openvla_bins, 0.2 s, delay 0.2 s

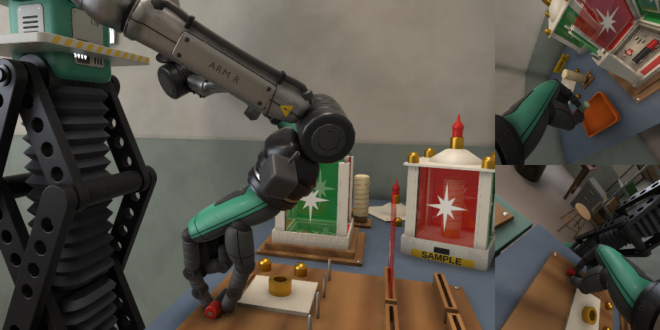R -31 149 444, 0 98 22, -95 -7 31, 0, tips 15 37 124, 16 61 126, 7 44 63, -10 41 56, -22 41 51. L 127 24 862, 4 89 45, -94 -11 31, 2, tips 13 -36 124, 16 -60 125, 7 -45 63, -10 -43 56, -22 -42 51. Base. Camera 1028, 0 -99 -13

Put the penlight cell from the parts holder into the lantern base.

128 128 128 128 128 128 0 128 128 128 128 128 128 128 128 128 128 128 128 128 128 128 128 138 130 128 128 129 0 128 128 128 128 128 128 128 128 128 128 128 128 128 128 128 128 128 128
